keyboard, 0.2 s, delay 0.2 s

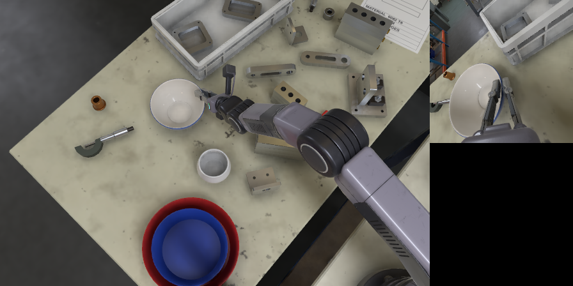R -42 896 458, -50 62 60, 86 25 45, 5. Camera 1860, -1 94 34, 100 1 0

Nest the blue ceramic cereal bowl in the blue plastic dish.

> d1 r27 s12 q1 x5
